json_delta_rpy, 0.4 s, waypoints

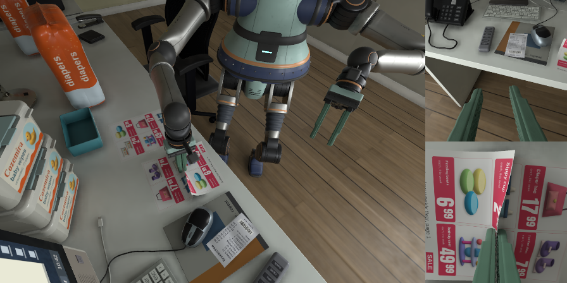R 566 -210 26, 1 0 -100, 59 -80 0, 2. L 494 166 188, 73 -29 -62, -37 -93 -1, 35. Camera 944 -69 645, -63 -8 -77, -18 98 4

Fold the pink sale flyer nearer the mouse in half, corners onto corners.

{"right": {"position": {"x": 10.9, "y": -0.3, "z": 68.5}, "rotation": {"roll": -8.5, "pitch": -5.6, "yaw": 0.9}}, "left": {"position": {"x": -0.1, "y": 0.1, "z": 0.0}}}
